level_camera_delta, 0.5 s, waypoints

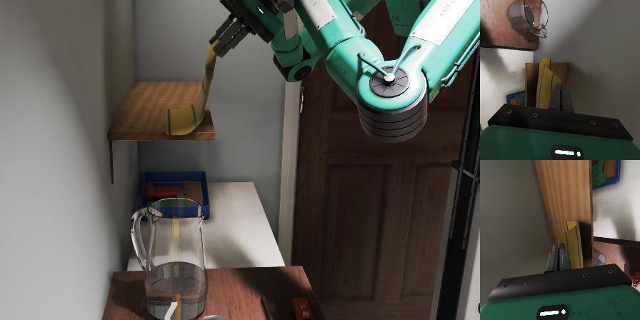R -56 101 1272, -68 73 -7, 73 68 7, 2. L -36 100 1063, -69 72 -6, -72 -69 -8, 2. Base. Camera 618, 1 30 96, 100 -2 0

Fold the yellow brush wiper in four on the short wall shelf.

R503501500500500500501 L504502499500500499501 B500500500
